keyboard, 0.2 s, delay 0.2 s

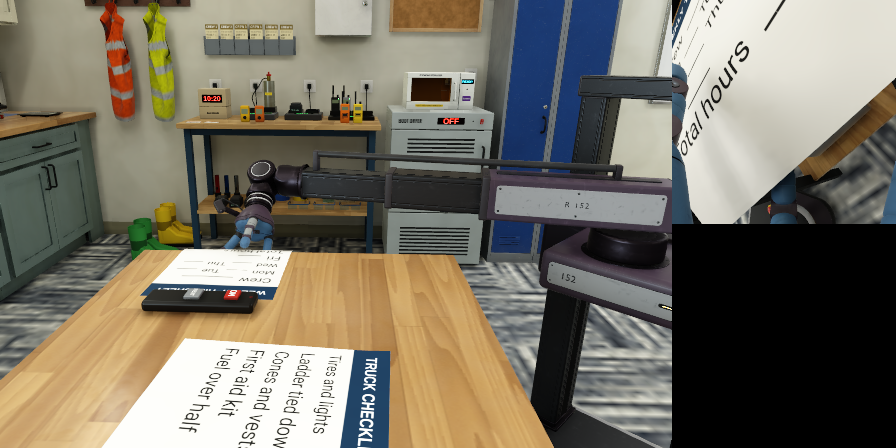R -183 406 955, -6 56 -83, -9 82 56, 105, tips 0 -86 146, 82 46 141, -1 1 142. Camera 1260, 0 31 95, 100 -1 0

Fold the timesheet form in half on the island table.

> r21
